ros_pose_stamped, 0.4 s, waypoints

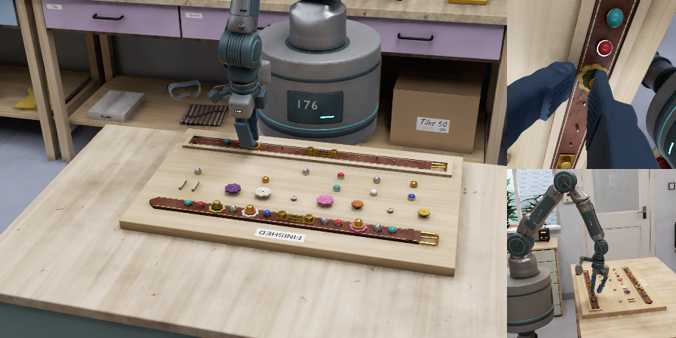R 380 -143 63, -21 3 -98, -96 16 22, 17. Camera 1890 63 888, -85 -11 -51, -11 99 -3
pose: {position: {x: 0.3805, y: -0.1431, z: 0.0626}, orientation: {x: 0.644, y: -0.757, z: -0.083, w: 0.071}}
gripper: {position: 0.0171}

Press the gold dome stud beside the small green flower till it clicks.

pose: {position: {x: 0.3766, y: -0.1418, z: 0.0441}, orientation: {x: 0.645, y: -0.757, z: -0.082, w: 0.071}}
